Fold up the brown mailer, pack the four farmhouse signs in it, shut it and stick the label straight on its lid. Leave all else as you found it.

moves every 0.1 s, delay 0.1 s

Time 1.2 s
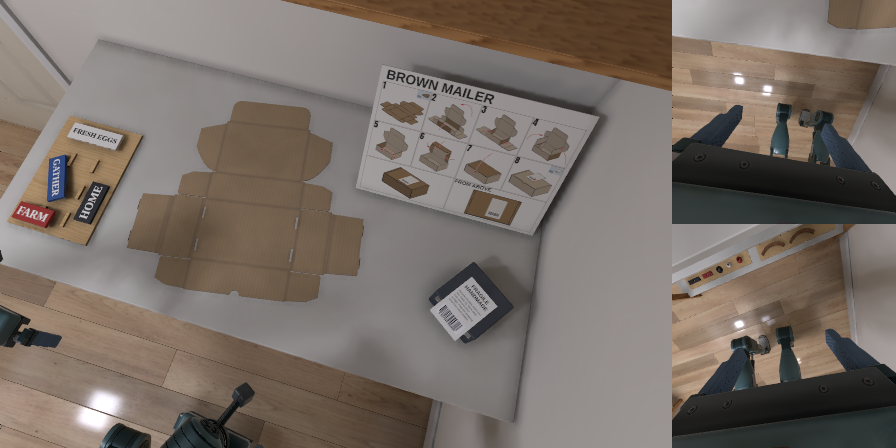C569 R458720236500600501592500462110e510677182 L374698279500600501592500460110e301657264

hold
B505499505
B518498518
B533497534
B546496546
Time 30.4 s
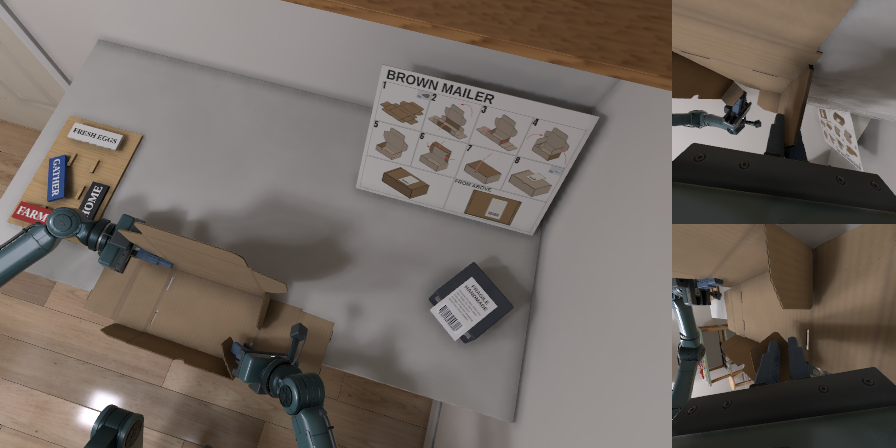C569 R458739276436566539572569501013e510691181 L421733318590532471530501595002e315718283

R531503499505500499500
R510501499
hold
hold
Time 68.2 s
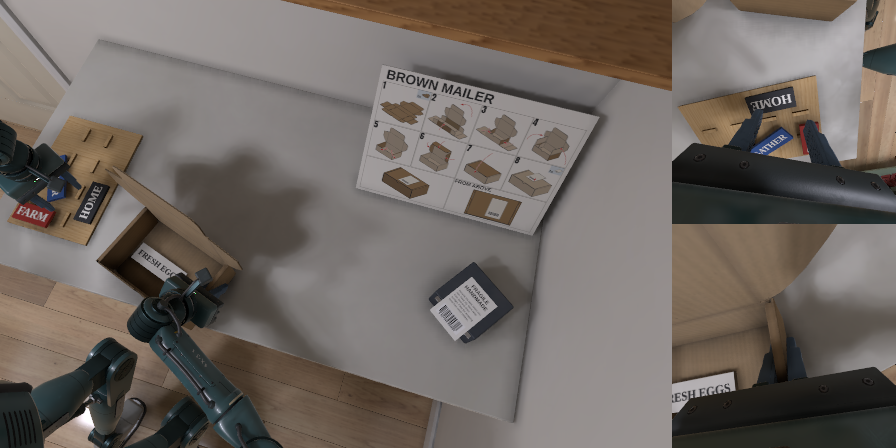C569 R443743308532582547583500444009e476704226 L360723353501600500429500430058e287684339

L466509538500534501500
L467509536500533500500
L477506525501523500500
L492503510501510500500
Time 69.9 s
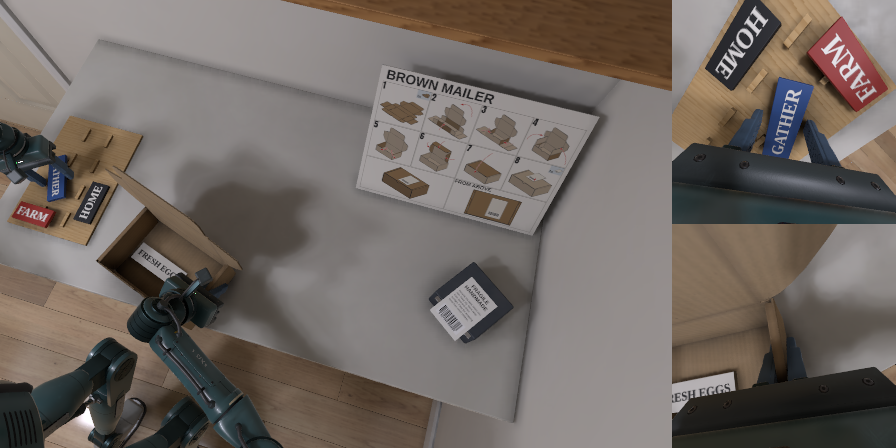C569 R443743308532582547583500444009e476704226 L343742371513599496403512477058e272692333

L500500500500500500460
L500500500500500500460
L500500500500500500460
L500500500500500500490
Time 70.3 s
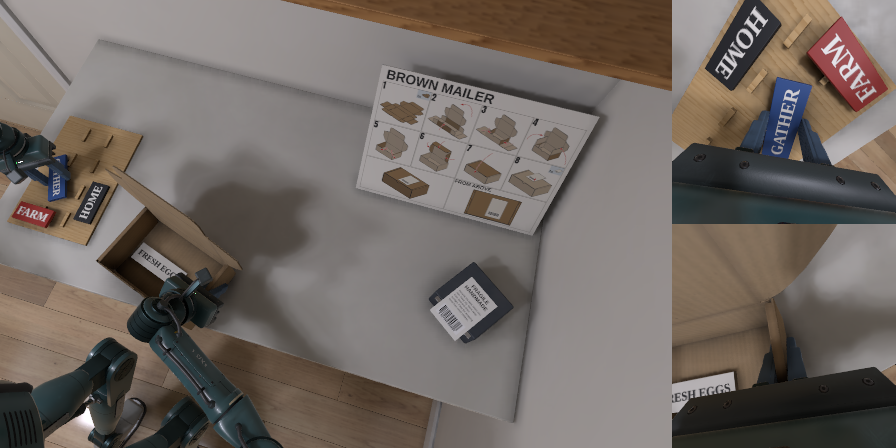C569 R443743308532582547583500444009e476704226 L343742371513599496403512477041e272692332

L500500500500500500490
L500496500500500500490
L499478500
L499459498500497501500e501487502
L510460487500487503500e507486503
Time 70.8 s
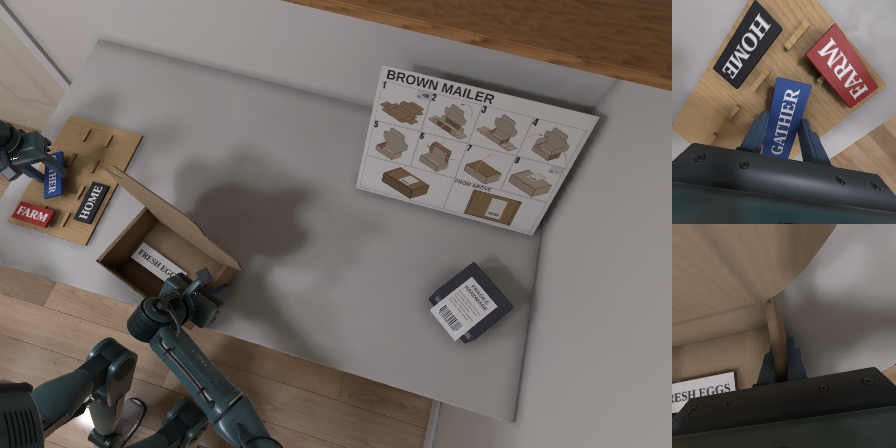C569 R443743308532582547583500444009e476704226 L343736371514599496404512477041e272691332

L523473476500477505500e513490507
L530484469499472506500e520494510
L533488467499471506500e524493511
L536491465499470505500e530492512
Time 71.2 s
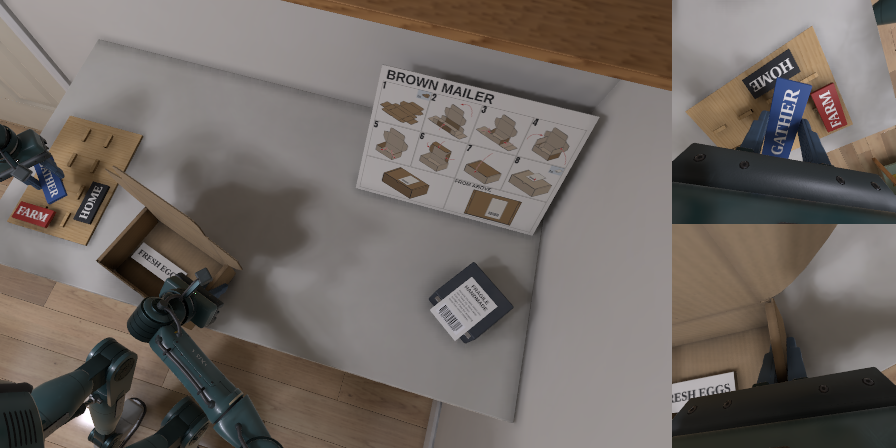C569 R443743308532582547583500444009e476704226 L352725360507600499416506445041e277687335

L538492464500472505500e535492512
L544494463500479504500e543492512
L549496464499487502500e549492510
L553498464499493501500
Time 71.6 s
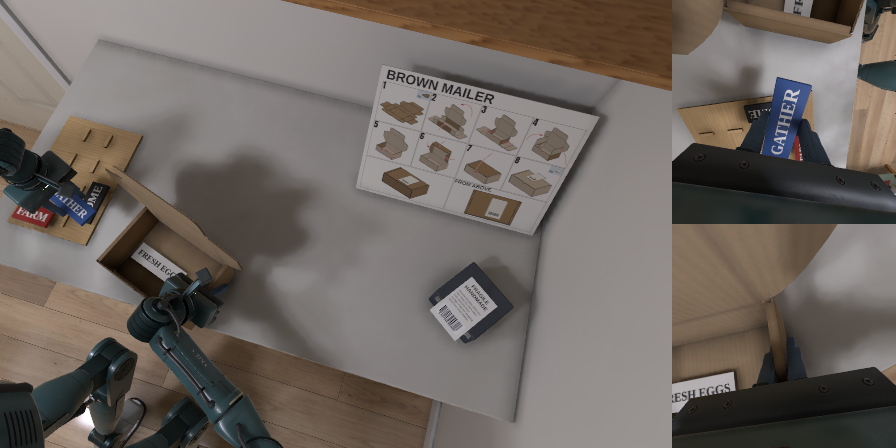C569 R443743308532582547583500444009e476704226 L370722345500600501440501420041e293683340

L554500464
L553501466
L553502467
L549509470e548500492
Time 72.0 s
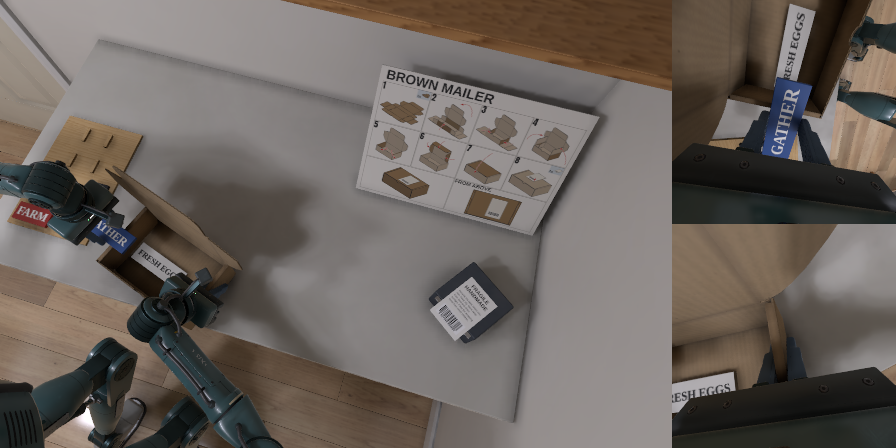C569 R443743308532582547583500444009e476704226 L393721329499600500443499418041e317681342

L543519474e543503490
L528533484
L514543493
L505541499
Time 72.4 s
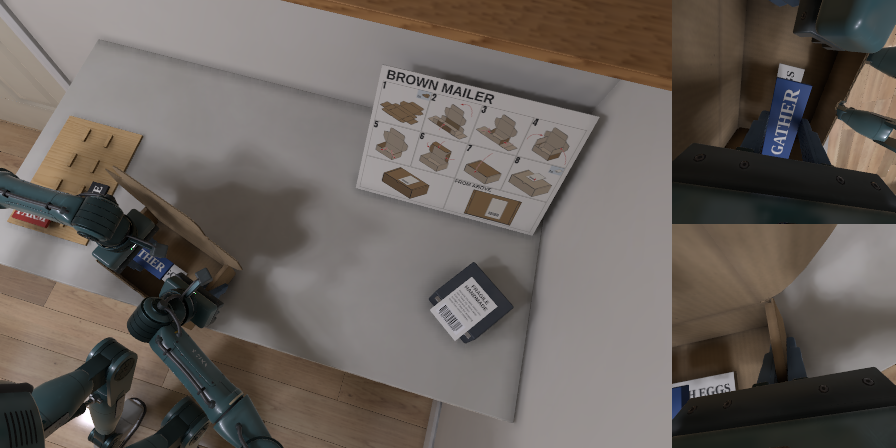C569 R443743308532582547583500444009e476704226 L409732319499600500443500418041e335683338

L501532501
L500519501
hold
hold
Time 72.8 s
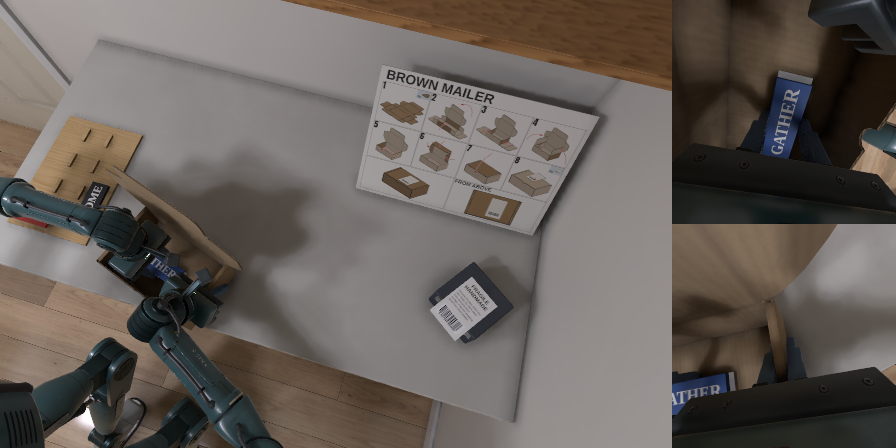C569 R443743308532582547583500444009e476704226 L410743319500600500443500418041e336691338

L499500500
hold
L500500500500500500517
hold
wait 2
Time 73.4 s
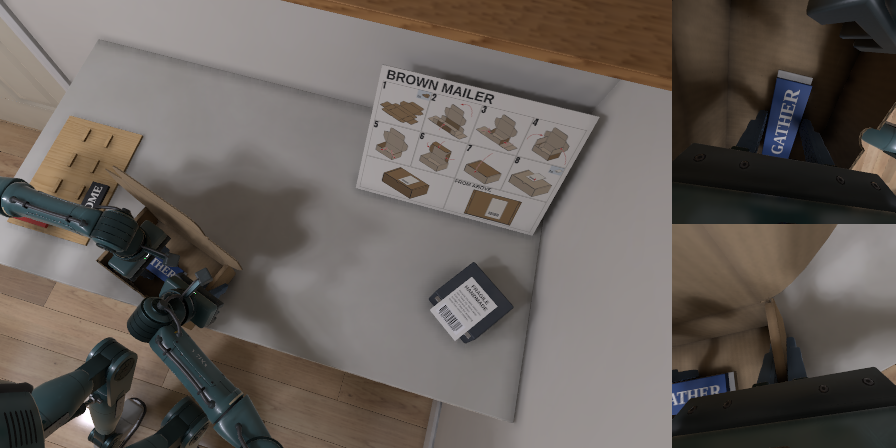C569 R443743308532582547583500444009e476704226 L409743319500600500443500418051e336691338

hold
hold
L500488500
L499467499
L495453501e495474501
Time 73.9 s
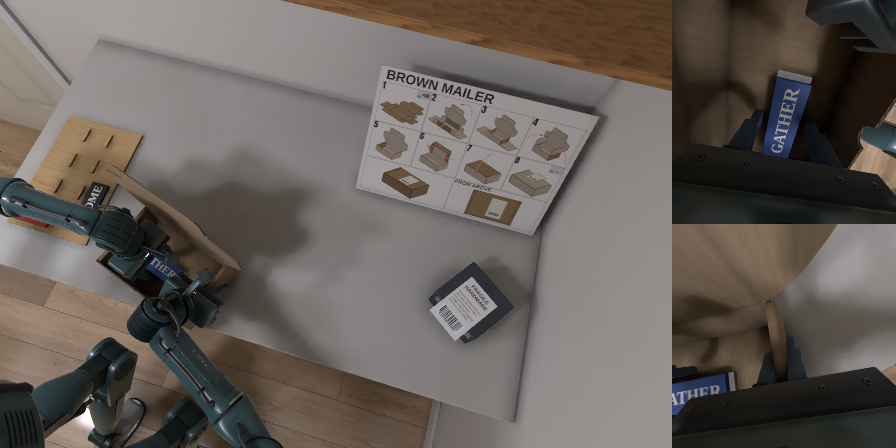C569 R443743308532582547583500444009e476704226 L409741319500600500443500418058e336690338

L488450506
L476463515
L461483525
L450495532
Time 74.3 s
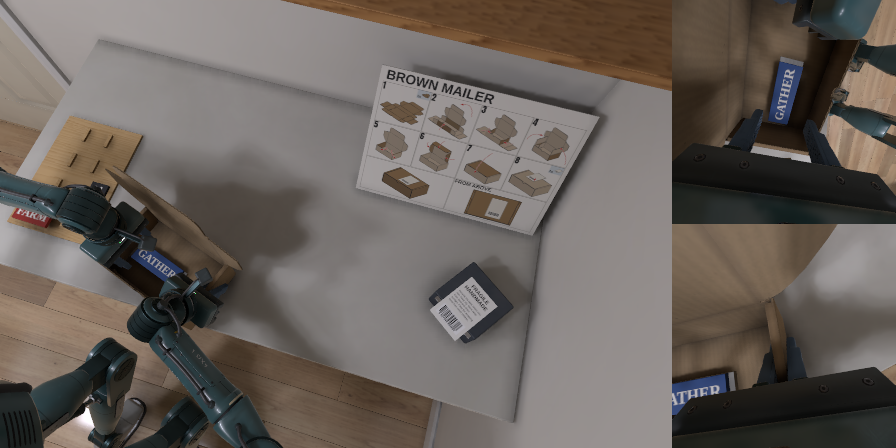C569 R443743308532582547583500444009e476704226 L404723322500600500443500418058e331680339

L447500533
L448501533e446501501
L449501534500498501500
L454501531500490501500
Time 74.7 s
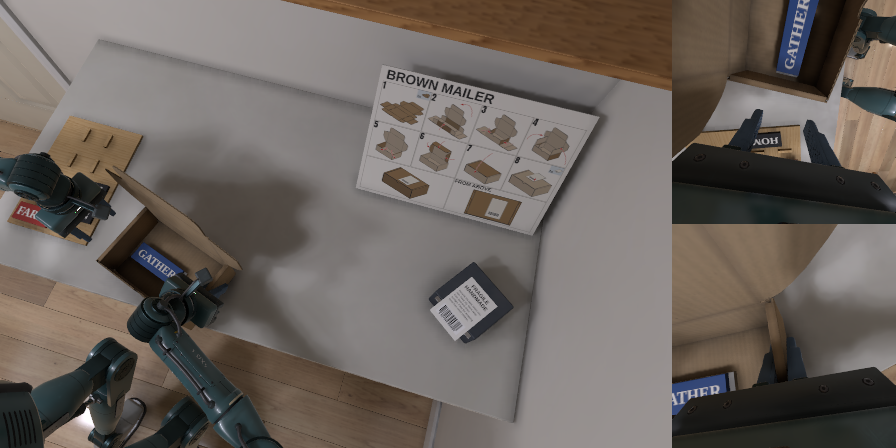C569 R443743308532582547583500444009e476704226 L381721336500600500443500418058e307682342

L463502526500478500500
L476504518500469500500
L488504511500465501500
L496504506500464501500
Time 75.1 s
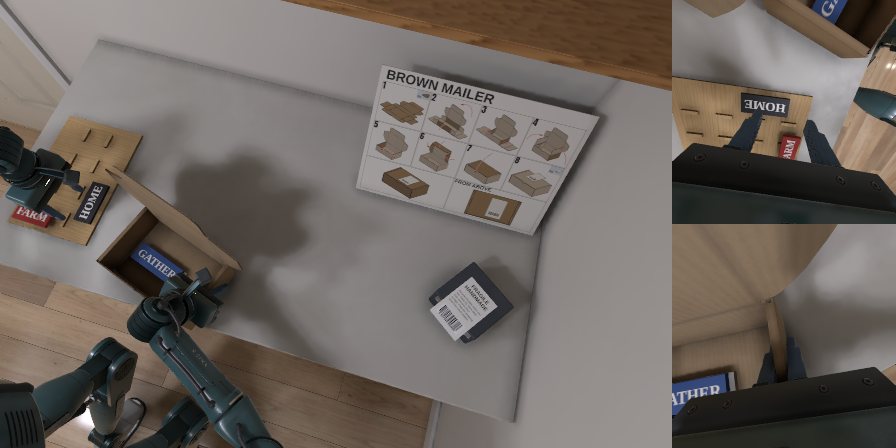C569 R443743308532582547583500444009e476704226 L365722348501600500469500405058e291683340

L499504504500464501500e499499500
L499504503501464500500e500498500
L499504503501465500500e497497499
L499505503500465500500
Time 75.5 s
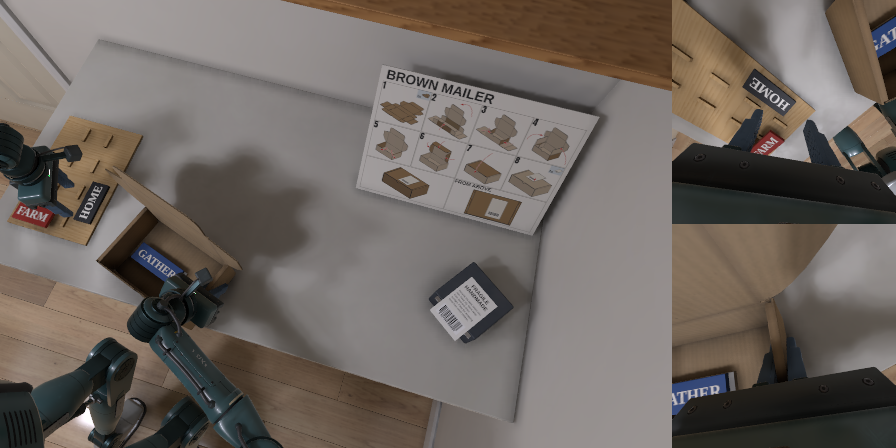C569 R443743308532582547583500444009e476704226 L364724350500600500523500403058e290683340

L500503504500464500500
L500503503500464500500
L499504503500464500500
L499504503500464500500
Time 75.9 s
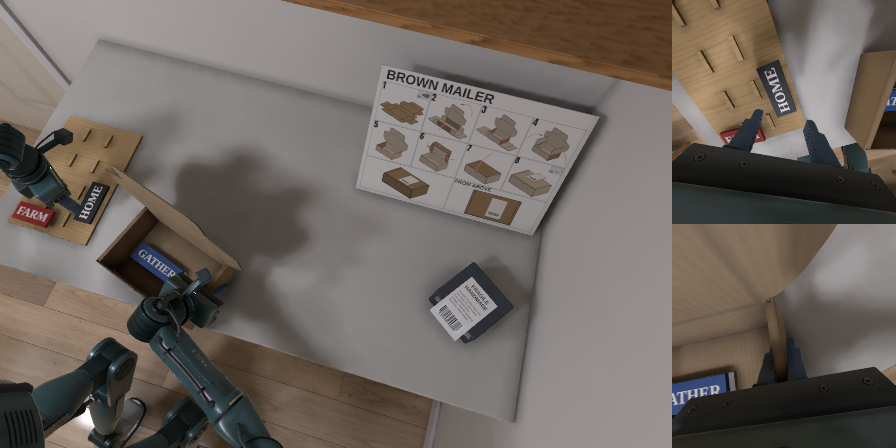C569 R443743308532582547583500444009e476704226 L364725351500600500570500428058e290683340

L499504503500464500500
L500503503500473500500
L500502502500487500500
hold
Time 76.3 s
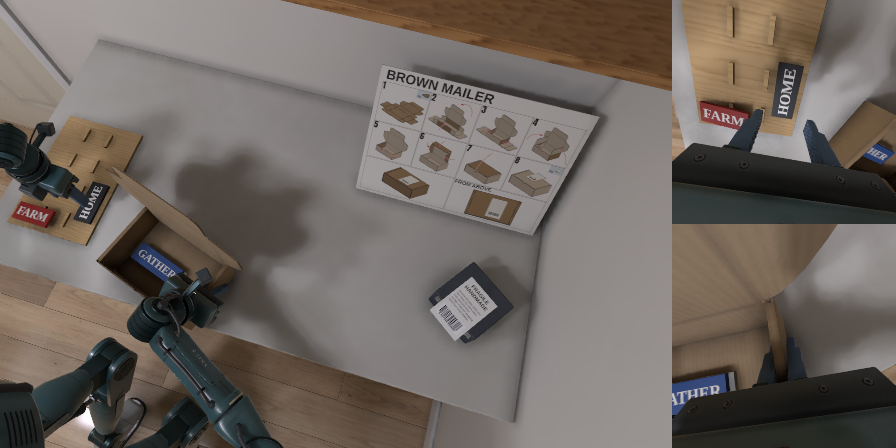C569 R443743308532582547583500444009e476704226 L363727352500600500595500470058e289684340

L500500500
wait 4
L500499500
hold
L500500500
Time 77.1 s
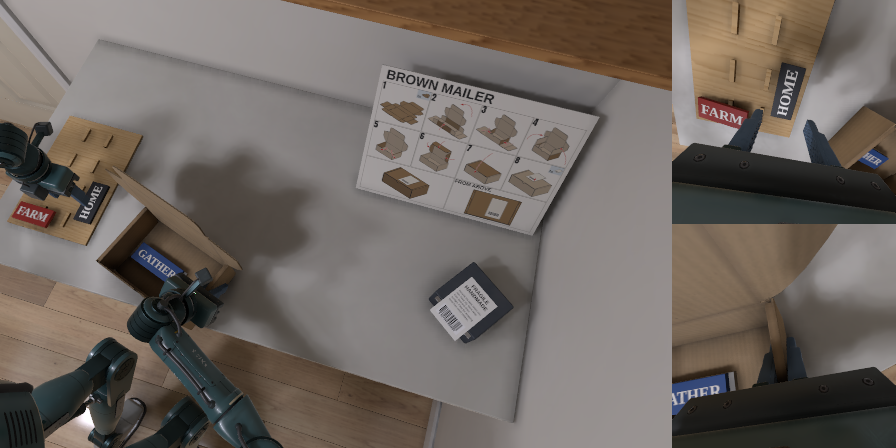C569 R443743308532582547583500444009e476704226 L363727353500600500596500472058e289684340

hold
L500504500
L500520499e496504499
L499537499e498510500
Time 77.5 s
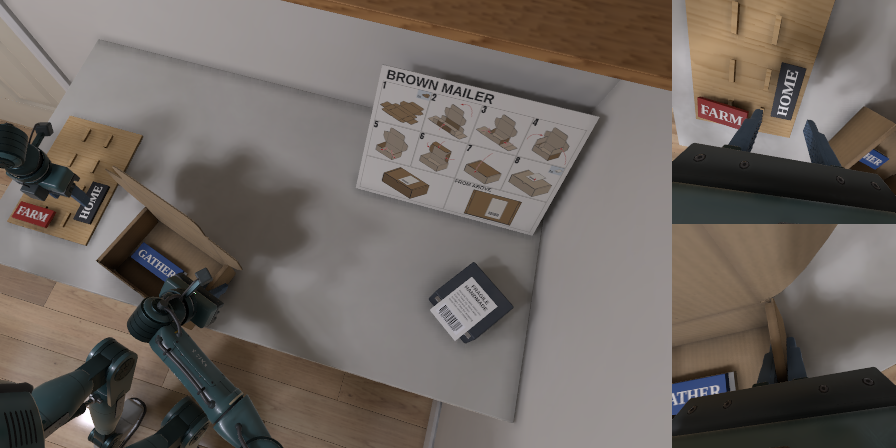C569 R443743308532582547583500444009e476704226 L363728352500600500596500472058e289685340

L500539499e498513500
L500532499500501500500
L499519500
hold
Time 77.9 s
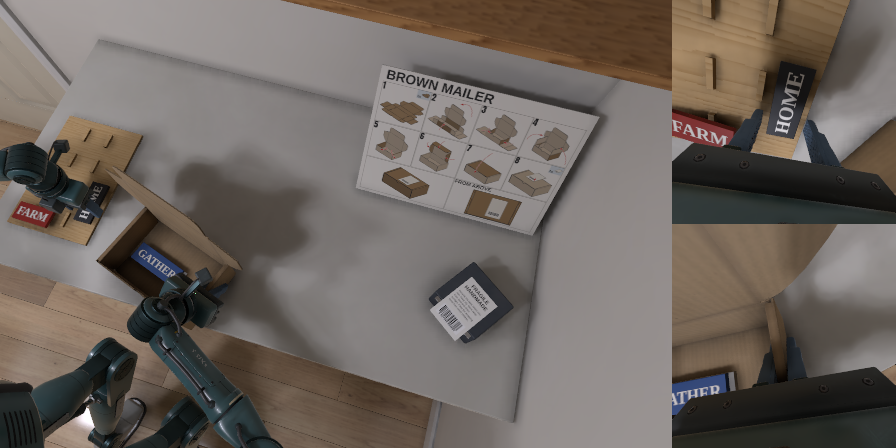C569 R443743308532582547583500444009e476704226 L363744352500600500596500472058e288689339

L500500500
hold
L501500500500500500460
L500500500500500500460
L500500500500500500460
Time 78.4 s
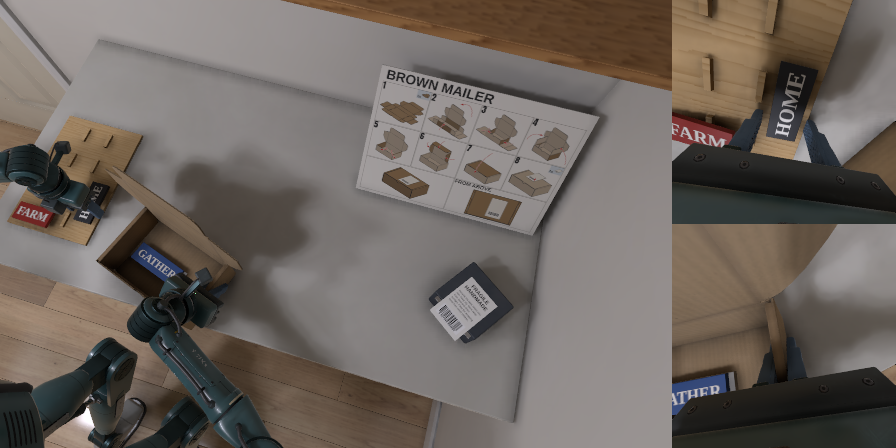C569 R443743308532582547583500444009e476704226 L363744352500600500596500472055e288690339

L500500500500500500460
L500500500500500500490
L500500500500500500490
L500496500500500500490
L501478501500501500500
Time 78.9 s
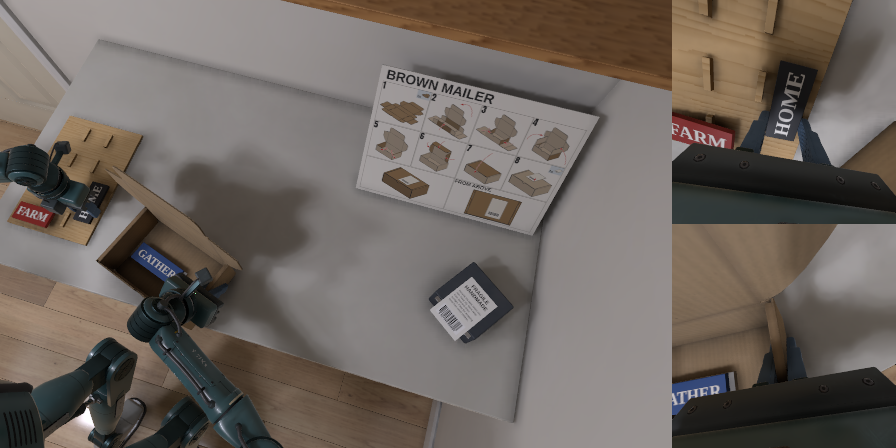C569 R443743308532582547583500444009e476704226 L363744352500600500596500472041e288690339

L501460500500505500500
L501462499500514500500
L501475498500523500500
L501487498500528500500
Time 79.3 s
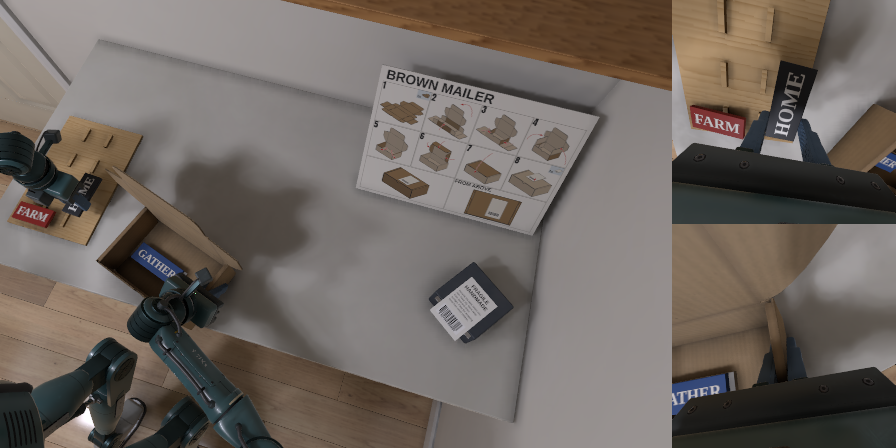C569 R443743308532582547583500444009e476704226 L363731352500600500593500462041e289686340

L501493498500529500500e501495500
L501495498499530500500e501496500
L501496497499530500500e500499500
L501496497500530500500e501499500
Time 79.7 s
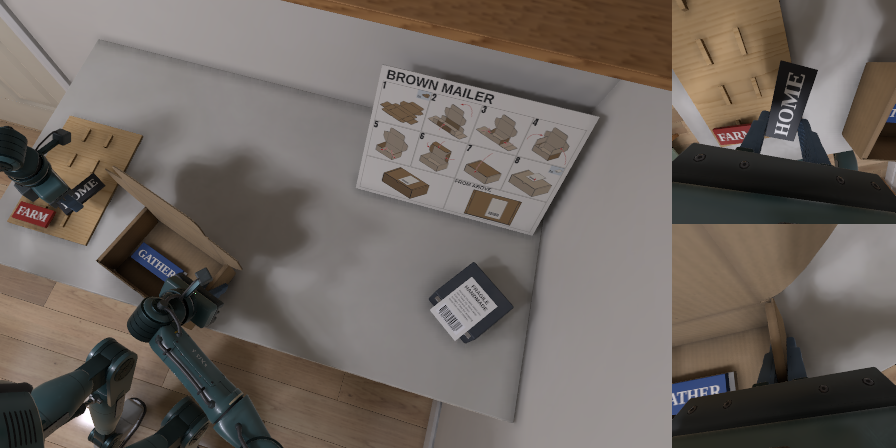C569 R443743308532582547583500444009e476704226 L363727351500600500568500427041e289684340

L501496498500530500500
L501495498500530500500
L501496498500530500500
L501496497500530500500
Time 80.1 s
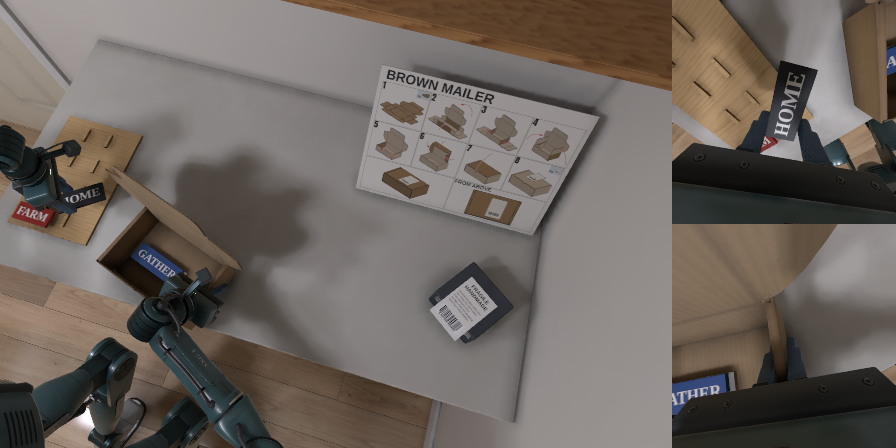C569 R443743308532582547583500444009e476704226 L364725350500600500529500404041e290684340

L501496497500530500500
L501495497500530500500
L503495497500530500500e504497501
L510495493500530500500e510494502
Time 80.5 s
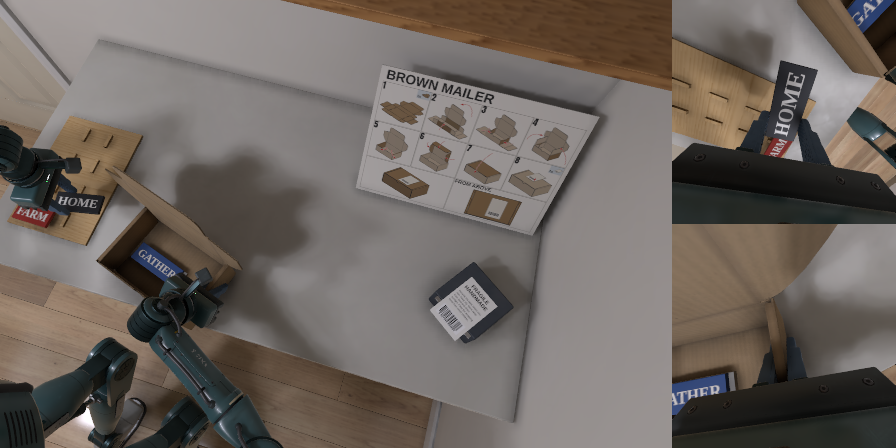C569 R443743308532582547583500444009e476704226 L364723348500600500484500401041e290684340

L519496486500529500500
L534497477500521500500
L546498470500511500500
L552500467500504500500
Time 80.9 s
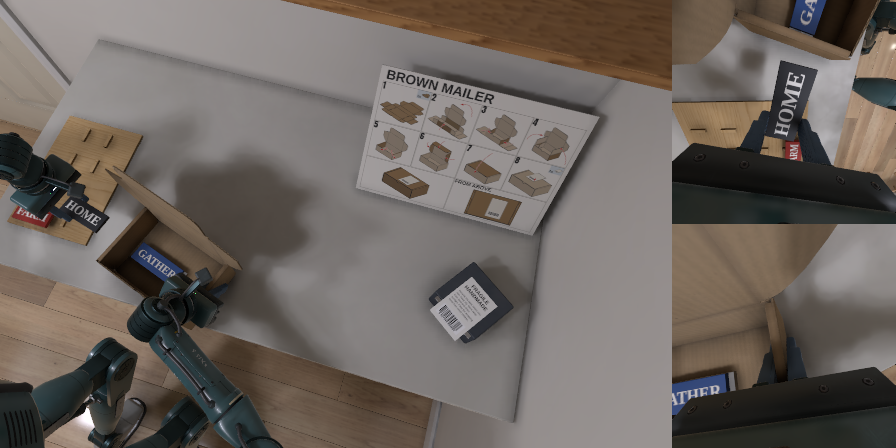C569 R443743308532582547583500444009e476704226 L373721342500600500447500415041e299682341

L553501467e554494499
L551507469
L546515472500500499500
L532529481
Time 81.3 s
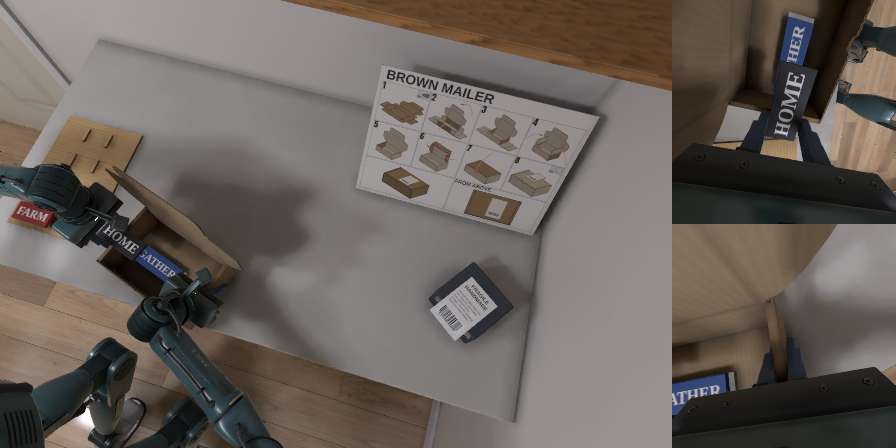C569 R443743308532582547583500444009e476704226 L395722328499600500443500418041e322680341

L518539491
L508540497
L502532499
L499518500
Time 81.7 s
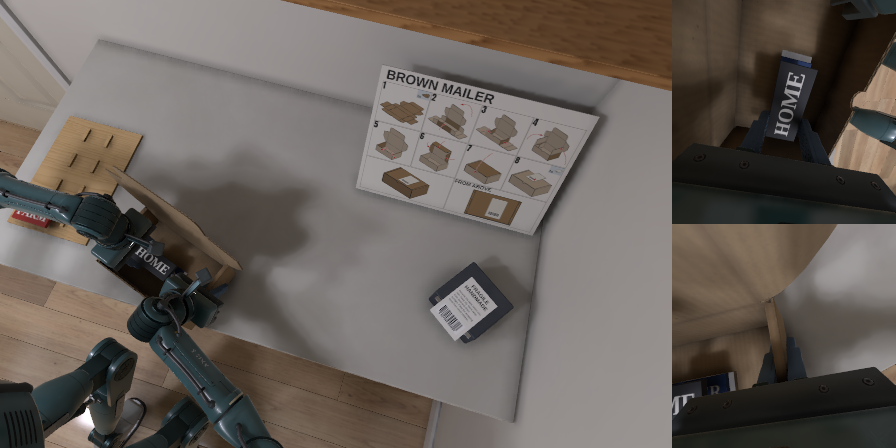C569 R443743308532582547583500444009e476704226 L405737322500600500443500418041e331688340

L499506501e498498501
Le499496500
hold
L500500500500500500517
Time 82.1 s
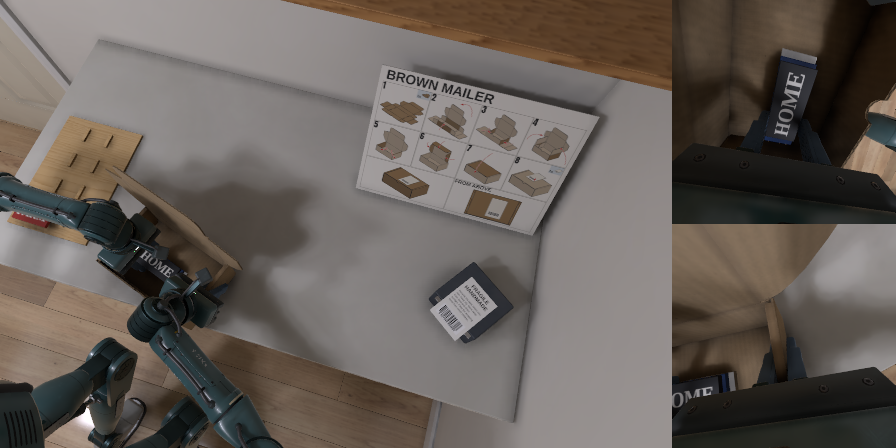C569 R443743308532582547583500444009e476704226 L405741322500600500443500418041e331689340

hold
hold
hold
L500497500
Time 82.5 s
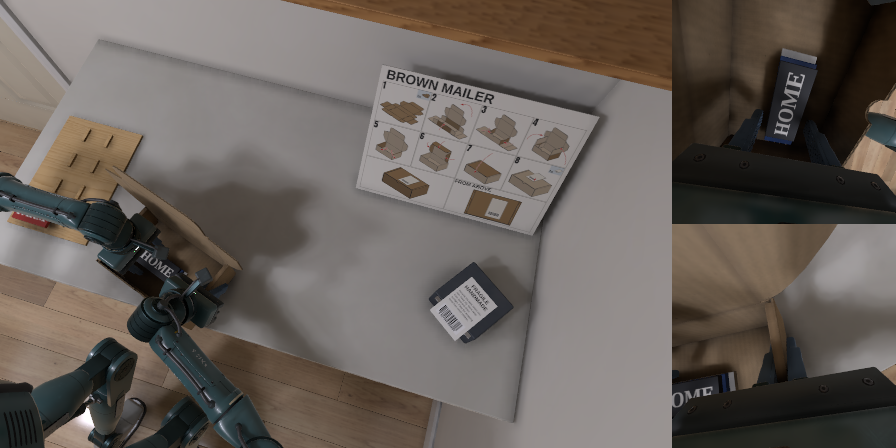C569 R443743308532582547583500444009e476704226 L405741322500600500443500418058e331689340

L500479500
L498460500
L491454504
L481460510
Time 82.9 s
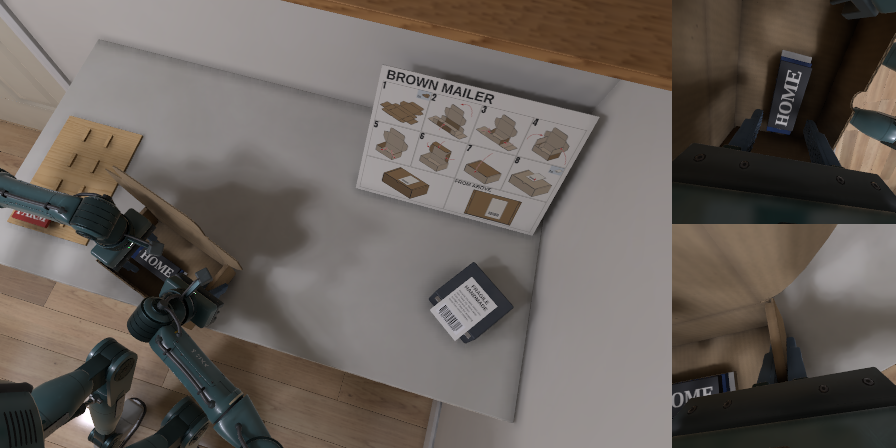C569 R443743308532582547583500444009e476704226 L404732322500600500443501418058e331685340

L467476519
L456491528e455496506
L452500532
L451501531
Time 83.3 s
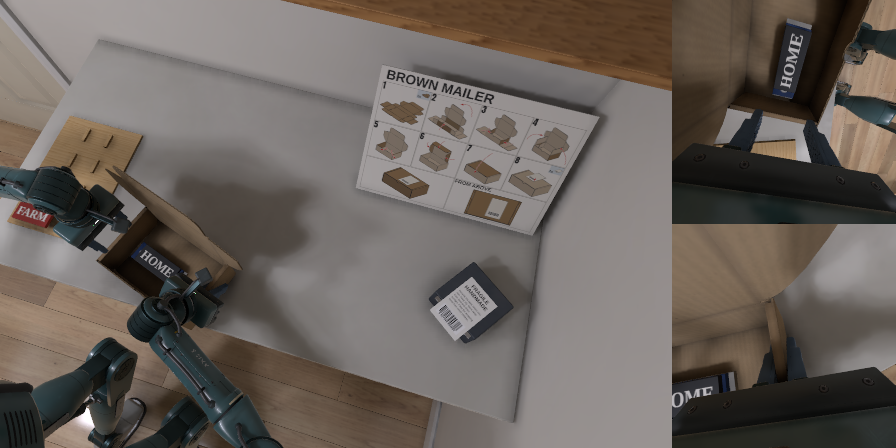C569 R443743308532582547583500444009e476704226 L391721330500600500443501418058e317681342

L450501530
L450501528500498501500
L448504523500495501500
L445506518500493500500e448504485
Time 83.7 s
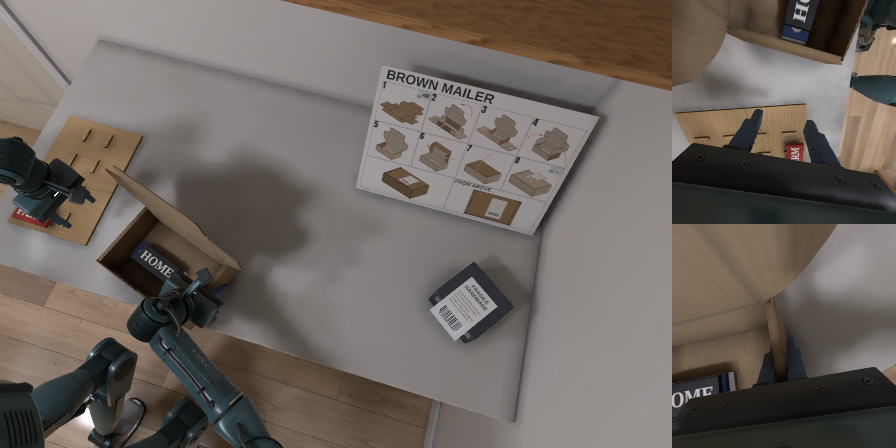C569 R443743308532582547583500444009e476704226 L370721343500600500444500417058e295683341

L444508511500490500500e446503480
L444509506500488501500
L443510504500486501500
L447509503500487500500
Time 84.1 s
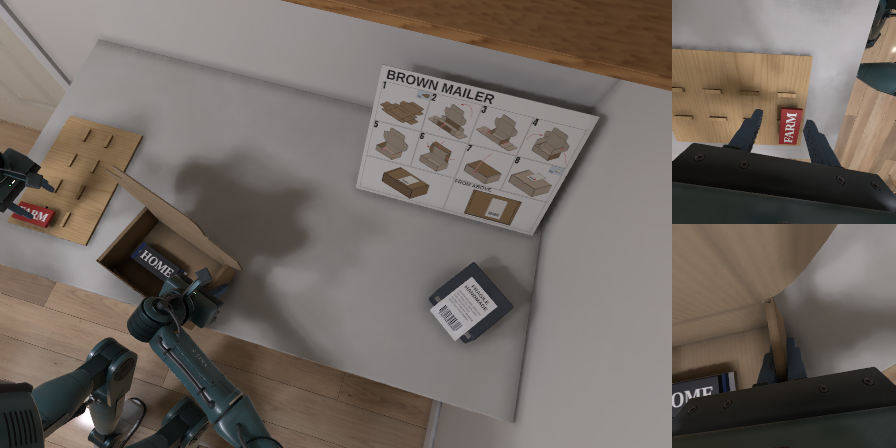C569 R443743308532582547583500444009e476704226 L345725349500600500457500410058e273685333

L468505502500492500500
L489502501
hold
hold
